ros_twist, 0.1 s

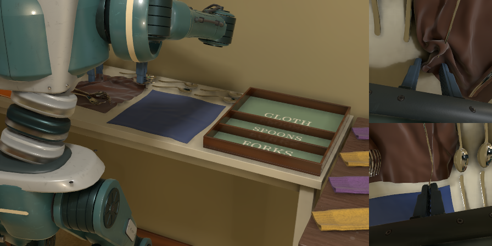R 518 -85 52, 2 7 -100, 97 -25 0, 4. L 584 84 16, 0 0 -100, -97 26 0, 34. Base. Camera -992 -493 719, 87 16 -46, 18 -98 1

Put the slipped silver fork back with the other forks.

right_twist: {linear: {x: 0.000, y: 0.000, z: 0.000}, angular: {x: 0.00, y: 0.00, z: 0.00}}
right_gripper: {position: 0.004}
left_twist: {linear: {x: 0.002, y: -0.003, z: -0.001}, angular: {x: 0.00, y: 0.00, z: 0.00}}
left_gripper: {position: 0.031}
cmd_vel: {linear: {x: 0.000, y: 0.000}, angular: {z: 0.00}}
